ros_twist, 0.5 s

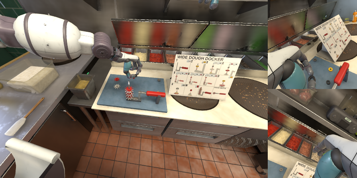R 682 -124 1461, 0 0 -100, 100 0 0, 119, tips 21 -14 152, 30 130 154, 6 130 155. L 602 124 1120, -10 -31 -95, -90 43 -5, 7, tips 24 -38 134, 28 -73 136, 9 -56 79. Base. Head 14 48. Camera 155 20 1501, 65 17 -74, 25 -97 0

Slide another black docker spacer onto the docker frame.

right_twist: {linear: {x: 0.000, y: 0.000, z: 0.000}, angular: {x: 0.00, y: 0.00, z: 0.00}}
right_gripper: {position: 0.119}
right_thumb: {thumb_x: 0.000, thumb_y: 0.000, thumb_z: 0.000}
right_index: {index_x: 0.000, index_y: 0.000, index_z: 0.000}
right_middle: {middle_x: 0.000, middle_y: 0.000, middle_z: 0.000}
left_twist: {linear: {x: -0.081, y: 0.061, z: -0.015}, angular: {x: -0.01, y: 0.01, z: 0.34}}
left_gripper: {position: 0.000}
left_thumb: {thumb_x: 0.000, thumb_y: 0.000, thumb_z: 0.000}
left_index: {index_x: 0.000, index_y: 0.000, index_z: 0.000}
left_middle: {middle_x: 0.000, middle_y: 0.000, middle_z: 0.000}
cmd_vel: {linear: {x: 0.000, y: 0.000}, angular: {z: 0.000}}
head: {pan: 0.00, tilt: 0.00}
